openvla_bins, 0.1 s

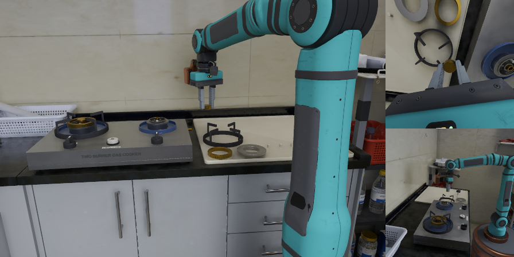R 51 -88 1104, 2 95 30, -88 16 -44, 29. Camera 402, -2 -95 -30

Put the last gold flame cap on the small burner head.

106 129 125 128 141 132 41
